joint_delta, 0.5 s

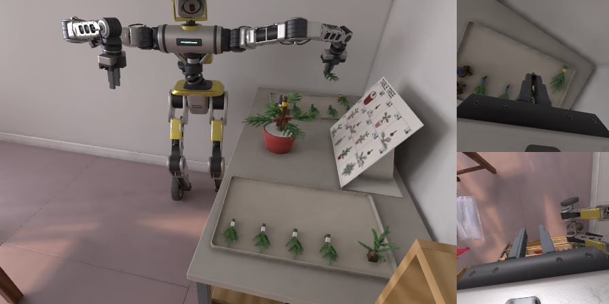R joints 107 54 -91 111 100 -107 -26, 396 -251 1014, -2 -16 -99, -99 11 0, 25. L joints 114 48 85 79 -130 -70 -112, -16 689 964, -39 -4 -92, -14 99 1, 8. Torso joints 365. Base. Camera 1374 242 1376, -83 -4 -56, -5 100 1

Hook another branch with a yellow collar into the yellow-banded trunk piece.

R499501500501500501500500 L472294499607525382704492 B500500500
